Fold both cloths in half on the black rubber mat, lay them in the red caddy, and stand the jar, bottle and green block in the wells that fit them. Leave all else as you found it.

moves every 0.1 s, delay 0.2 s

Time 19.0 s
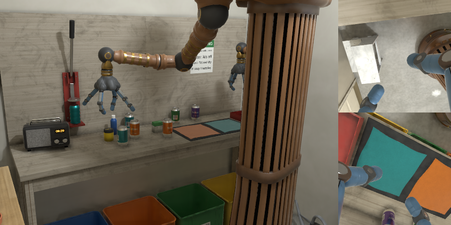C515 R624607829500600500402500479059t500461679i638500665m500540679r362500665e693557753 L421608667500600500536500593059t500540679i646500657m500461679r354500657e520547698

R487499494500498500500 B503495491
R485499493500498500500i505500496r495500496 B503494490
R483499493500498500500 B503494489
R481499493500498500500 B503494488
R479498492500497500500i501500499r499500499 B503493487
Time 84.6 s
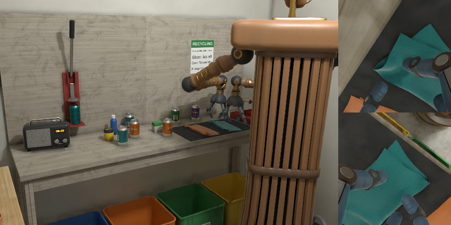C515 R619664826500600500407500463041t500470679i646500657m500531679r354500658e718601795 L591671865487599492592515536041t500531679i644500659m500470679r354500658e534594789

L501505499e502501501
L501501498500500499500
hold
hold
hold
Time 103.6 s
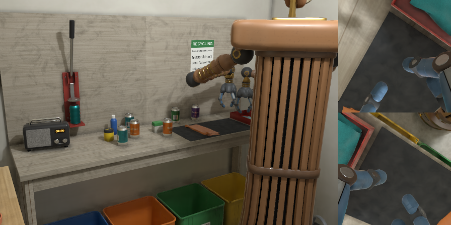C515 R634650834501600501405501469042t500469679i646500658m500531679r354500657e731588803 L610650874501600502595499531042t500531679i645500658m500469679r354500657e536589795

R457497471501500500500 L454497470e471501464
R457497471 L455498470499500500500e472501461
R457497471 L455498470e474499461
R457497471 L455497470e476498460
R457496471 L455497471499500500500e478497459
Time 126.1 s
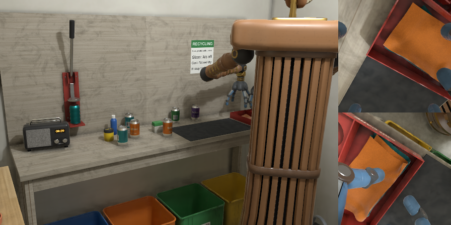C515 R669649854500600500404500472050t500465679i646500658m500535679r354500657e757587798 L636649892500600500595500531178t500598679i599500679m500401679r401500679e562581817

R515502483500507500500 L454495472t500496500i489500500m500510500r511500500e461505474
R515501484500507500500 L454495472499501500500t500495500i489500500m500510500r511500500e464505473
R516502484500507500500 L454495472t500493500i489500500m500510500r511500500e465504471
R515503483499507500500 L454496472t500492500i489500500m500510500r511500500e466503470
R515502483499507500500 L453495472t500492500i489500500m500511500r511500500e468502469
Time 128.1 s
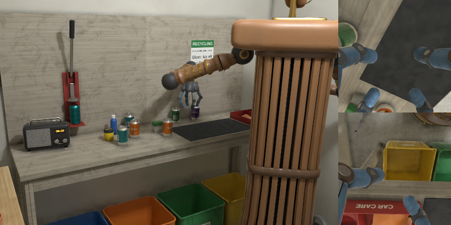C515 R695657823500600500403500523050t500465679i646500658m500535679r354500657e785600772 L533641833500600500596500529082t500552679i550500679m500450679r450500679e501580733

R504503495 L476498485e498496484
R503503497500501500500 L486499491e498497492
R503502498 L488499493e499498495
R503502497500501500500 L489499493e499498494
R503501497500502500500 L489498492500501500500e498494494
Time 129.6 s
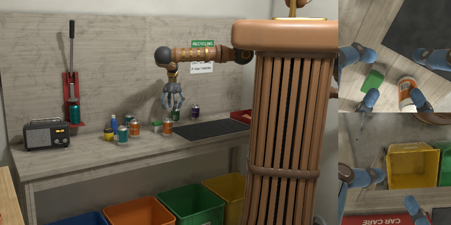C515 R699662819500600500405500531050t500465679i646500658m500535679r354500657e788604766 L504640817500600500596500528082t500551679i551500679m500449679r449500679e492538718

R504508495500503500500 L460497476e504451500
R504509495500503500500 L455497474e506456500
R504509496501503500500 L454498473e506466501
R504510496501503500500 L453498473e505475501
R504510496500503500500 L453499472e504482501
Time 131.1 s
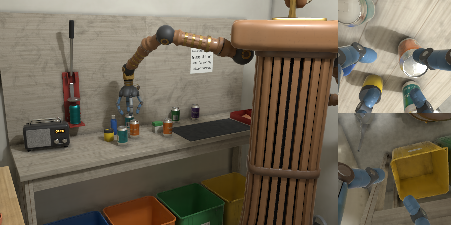C515 R704679814500600500412500547050t500465679i646500658m500535679r354500657e789612754 L430640777501600500596499527082t500551679i551500679m500449679r449500679e494514715

R502510498 L489499492
R501502499 L498499497
hold
hold
hold
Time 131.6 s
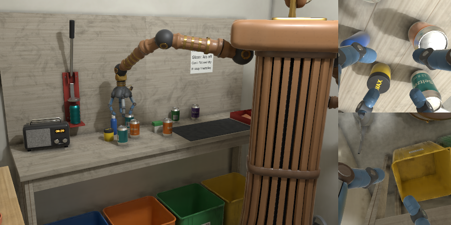C515 R705684814500600499413501549050t500465679i646500658m500535679r354500657e789613752 L423640773501600500596499527082t500551679i551500679m500449679r449500679e494518716

hold
hold
L501498500
hold
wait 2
B496505500
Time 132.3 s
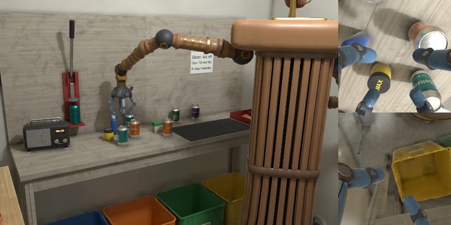C515 R705684814500600500413501549050t500465679i646500658m500535679r354500657e789613752 L423640773500600500596500527082t500551679i551500679m500449679r449500679e494518716

B487515501
B478527502
R496497496501500500500 B472534502
B471535502
B475530502
B484519501
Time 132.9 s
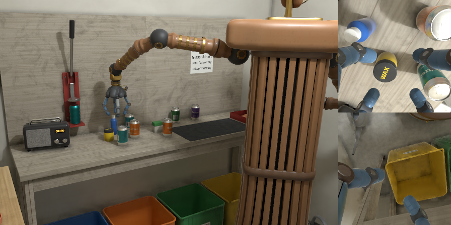C515 R691684806500600500413500548050t500465679i646500658m500535679r354500657e773614743 L409640764500600500596500527082t500551679i551500679m500449679r449500679e478518705

L508494504
hold
hold
hold
hold
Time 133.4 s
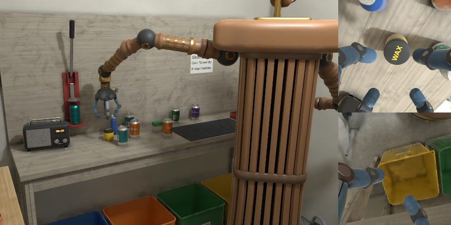C515 R684684802500600500412500548050t500465679i646500658m500535679r354500657e768613740 L402639759500600500596500528082t500551679i551500679m500449679r449500679e473517702

hold
hold
hold
hold
hold
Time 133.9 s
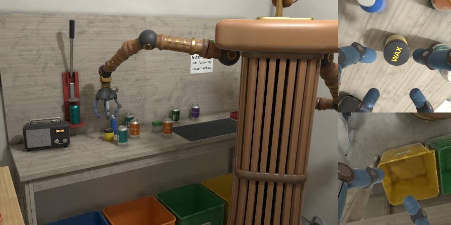C515 R682684801500600500412500548050t500465679i646500658m500535679r354500657e768614740 L400641759501600500596499528082t500551679i551500679m500449679r449500679e473518702

L502510499
L501522499
L501529499
L500529500500500501500
L502526499e498517508
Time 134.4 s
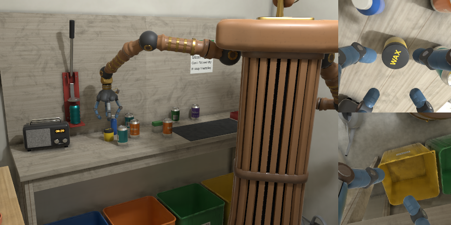C515 R683684802500600500412500548050t500465679i646500658m500535679r354500657e768614740 L402647759501600500596499528082t500551679i551500679m500449679r449500679e472524703

L503519499
L502509499
hold
hold
hold
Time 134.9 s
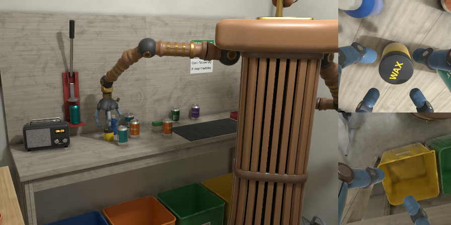C515 R683684802500600500412500548050t500465679i646500658m500535679r354500657e768613740 L402658760500600500596500528082t500551679i551500679m500449679r449500679e471530705

hold
L500499498
hold
hold
hold
L502509497
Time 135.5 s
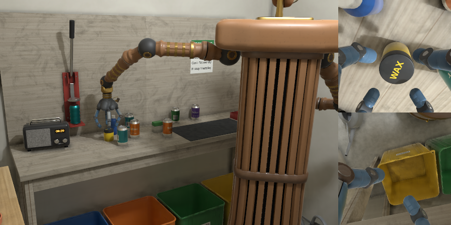C515 R683684802500600500412500548050t500465679i646500658m500535679r354500657e768614740 L402658759500600500596500528082t500551679i551500679m500449679r449500679e471530705

L503519496500501500500
L502523497
R500499499 L501518498
L501510499
L501502499
hold
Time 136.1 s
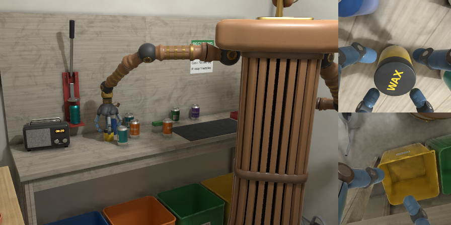C515 R683684802500600500412500548050t500465679i646500658m500535679r354500657e768614740 L402667758500600500596500527082t500551679i551500679m500449679r449500679e471538706

hold
hold
Lt500497500i497500500m500504500r503500500
Lt500495500i495500500m500506500r505500500
Lt500495500i495500500r505500500
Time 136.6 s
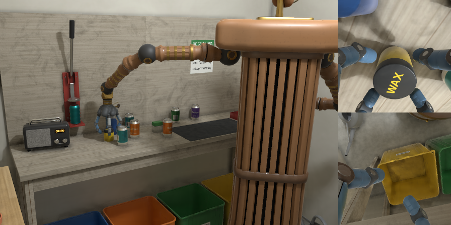C515 R683684802500600500412500548050t500465679i646500658m500535679r354500657e768614740 L402667758500600500596500527081t500550679i550500679m500450679r450500679e471538706

Lt500495500i495500500m500506500r505500500
Lt500495500i495500500m500506500r505500500
Lt500495500i495500500m500506500r505500500
Lt500495500i495500500m500506500r505500500
Lt500495500i495500500m500506500r505500500
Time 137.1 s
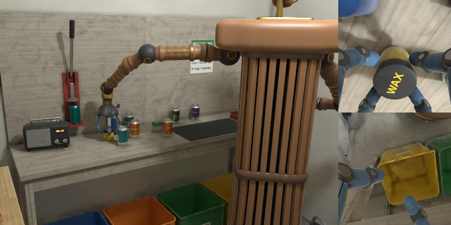C515 R683684802500600500412500548050t500465679i646500658m500535679r354500657e768614740 L402667758500600500596500527063t500542679i543500679m500459679r457500679e471538706

Lt500500499i495500500m500501500r505500500
Lt500496499i496500499m500506498r504500499
Lt500490496i488500495m500514494r512500495
Lt500484494i480500491m500522490r520500491
Lt500484493i478500490m500524489r522500490
hold
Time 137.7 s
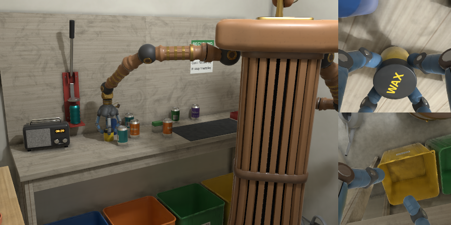C515 R683684802500600500412500548050t500465679i646500658m500535679r354500657e768614740 L402668758500600500596500527058t500539678i539500679m500462679r461500679e471538706

hold
Re499500502 L501487499e500491502
L501474499e501480499
L501464499e501476497
L502461498e502475495
L501459498e502476496
L501460498e502477498
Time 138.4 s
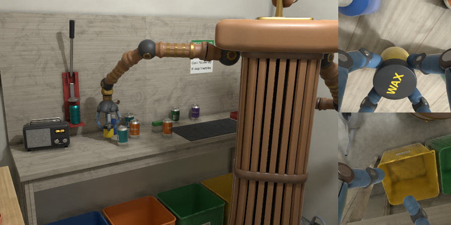C515 R683684802500600500412500548050t500465679i646500658m500535679r354500657e768614740 L402657759499600500596501527057t500539678i539500678m500462679r461500679e471527704

L501461499e504475499
L500461500e504475502
L501463499e504477503
L501467499e504480504
L501480499e502491503
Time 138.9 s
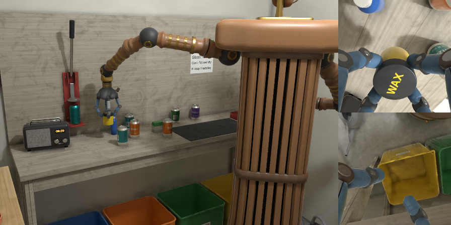C515 R683684802500600500412500548050t500465679i646500658m500535679r354500657e768613740 L402636758499600500596501527057t500539678i539500678m500462679r461500679e474511702

Le500500503
L501499498
hold
hold
B506493500
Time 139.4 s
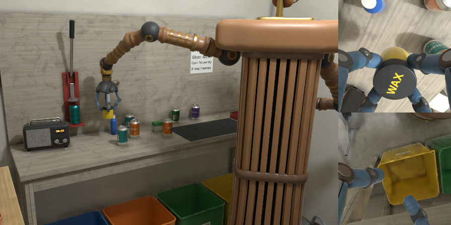C515 R683684802500600500412500548050t500465679i646500658m500535679r354500657e768614740 L402629758500600500596500527057t500539678i539500678m500462679r461500679e475508702

B517482500
B526471501
B531465501
B530466500
B524473500
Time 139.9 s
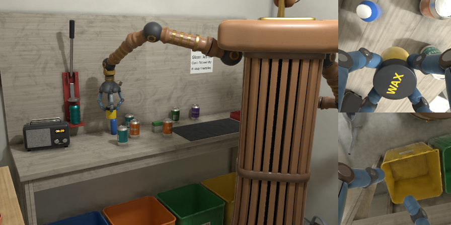C515 R692684808500600500412500548050t500465679i646500658m500535679r354500657e781613748 L411630764500600500596500527057t500539678i539500678m500462679r461500679e488507709

B513485500
hold
hold
hold
hold
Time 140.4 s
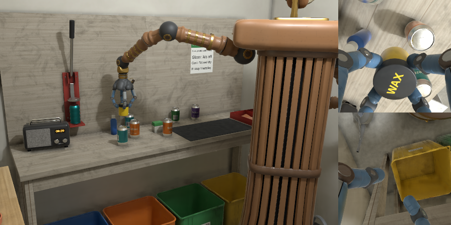C515 R704684815499600500412500548050t500465679i646500658m500535679r354500657e789614754 L424629772499600500596501527057t500539678i539500678m500462679r461500679e496508715

hold
hold
hold
hold
hold
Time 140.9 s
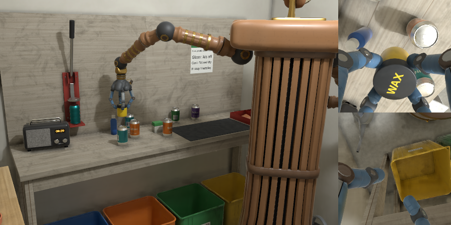C515 R704684815500600500412500548050t500465679i646500658m500535679r354500657e789613754 L424629772500600500596500527057t500539678i539500678m500462679r461500679e496508715

L501499499
L510498504
R503500500 L519497509500501500500
L524496513500502500500
L528497515
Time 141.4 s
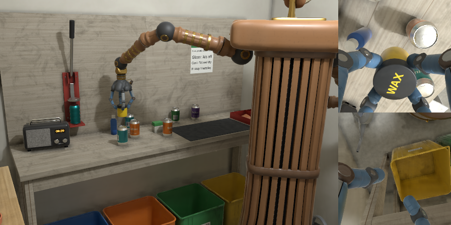C515 R703684815500600500412500548050t500465679i646500658m500535679r354500657e789613754 L425630773500600500596500527057t500539678i539500678m500462679r461500679e496506715

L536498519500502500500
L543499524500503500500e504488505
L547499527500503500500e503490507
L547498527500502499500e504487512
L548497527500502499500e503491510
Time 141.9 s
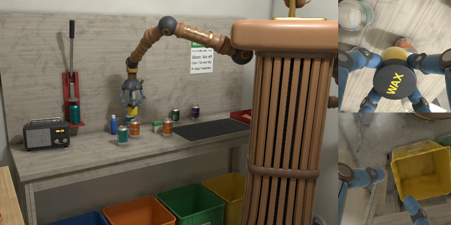C515 R704684815500600500412500548050t500465679i646500658m500535679r354500657e789614754 L444629784499600500597501523057t500539678i539500678m500462679r461500679e499498717

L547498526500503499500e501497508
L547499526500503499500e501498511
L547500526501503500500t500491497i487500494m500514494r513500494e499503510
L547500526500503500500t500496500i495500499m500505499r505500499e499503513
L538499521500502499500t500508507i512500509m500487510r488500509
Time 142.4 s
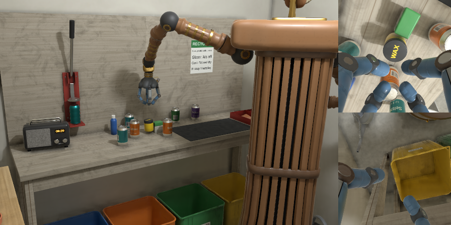C515 R704684815500600500412500548050t500465679i646500658m500535679r354500657e789614754 L470629800499600499598501518022t500525672i520500670m500483670r481500670e500494723

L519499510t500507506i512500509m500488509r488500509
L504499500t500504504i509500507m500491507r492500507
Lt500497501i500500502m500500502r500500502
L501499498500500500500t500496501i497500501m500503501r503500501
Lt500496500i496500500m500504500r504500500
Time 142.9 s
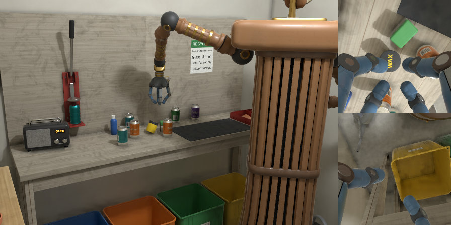C515 R704684815500600500412500548050t500465679i646500658m500535679r354500657e789614754 L482629807500600499599500516036t500530678i529500678m500474678r472500678e500494726

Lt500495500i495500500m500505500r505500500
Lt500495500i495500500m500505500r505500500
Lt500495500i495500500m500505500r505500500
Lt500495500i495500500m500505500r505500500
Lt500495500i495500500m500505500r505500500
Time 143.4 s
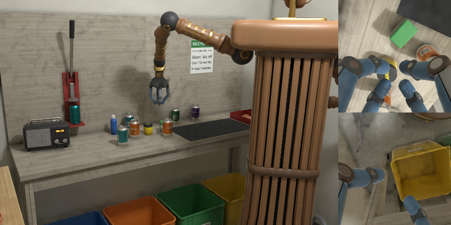C515 R704684815500600500412500548050t500465679i646500658m500535679r354500657e789614754 L482629807500600499599501516024t500523679i523500679m500479679r477500679e500494727

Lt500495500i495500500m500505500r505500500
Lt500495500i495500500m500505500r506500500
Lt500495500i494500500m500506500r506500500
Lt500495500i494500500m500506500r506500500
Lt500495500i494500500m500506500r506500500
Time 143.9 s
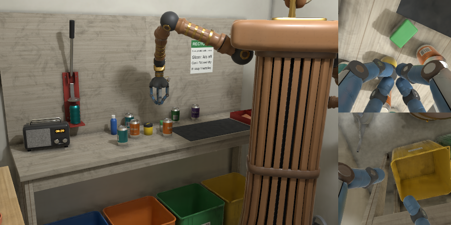C515 R704684815500600500412500548050t500465679i646500658m500535679r354500657e789614754 L482629807500600499599501516010t500515679i516500679m500486679r484500679e500494727

L500499498t500502500i501500499m500497499r498500499
L494502494t500509499i507500498m500491498r492500498
L488506489500501500500t500513499i513500498m500484499r487500498
L486508486t500517500i517500500m500481500r483500500
L486508486501501500500t500518500i519500501m500480501r481500501
